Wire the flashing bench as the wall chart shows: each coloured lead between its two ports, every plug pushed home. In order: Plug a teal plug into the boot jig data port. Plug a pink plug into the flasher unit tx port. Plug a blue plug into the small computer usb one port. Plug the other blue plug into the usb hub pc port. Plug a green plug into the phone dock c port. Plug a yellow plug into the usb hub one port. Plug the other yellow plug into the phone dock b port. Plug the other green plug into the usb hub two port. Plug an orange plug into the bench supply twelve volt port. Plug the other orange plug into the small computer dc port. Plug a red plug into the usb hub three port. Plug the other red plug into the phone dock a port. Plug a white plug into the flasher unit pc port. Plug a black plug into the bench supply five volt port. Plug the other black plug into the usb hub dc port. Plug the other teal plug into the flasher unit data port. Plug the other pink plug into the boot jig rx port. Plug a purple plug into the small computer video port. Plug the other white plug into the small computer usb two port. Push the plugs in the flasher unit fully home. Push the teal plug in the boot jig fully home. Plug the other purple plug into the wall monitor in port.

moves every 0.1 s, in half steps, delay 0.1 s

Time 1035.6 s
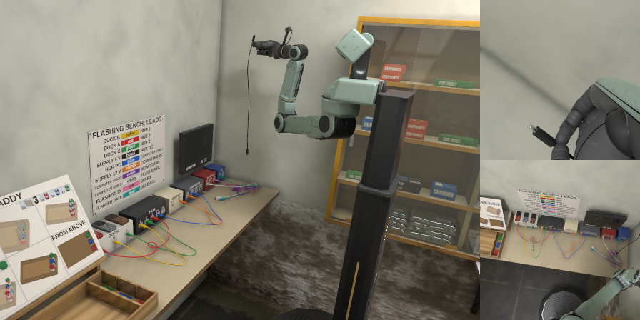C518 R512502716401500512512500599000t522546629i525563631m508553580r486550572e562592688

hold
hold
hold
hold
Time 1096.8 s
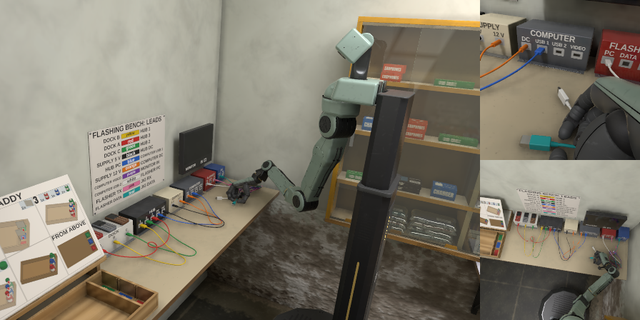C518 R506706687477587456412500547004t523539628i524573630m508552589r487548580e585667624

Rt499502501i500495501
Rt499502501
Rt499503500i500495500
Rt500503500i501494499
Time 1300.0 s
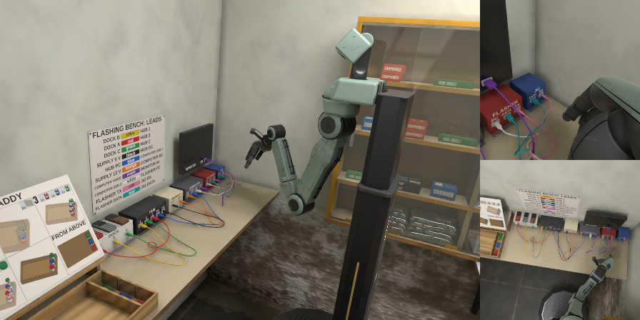C518 R518646688453588503506500600081t519487647i520620650m508553590r486548580e579668618

hold
hold
hold
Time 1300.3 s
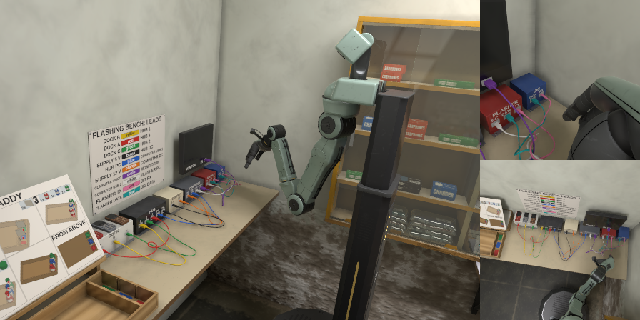C518 R518646688453588503506500600081t519487647i520620650m508553590r486548580e579668618

hold
hold
hold
hold
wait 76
done
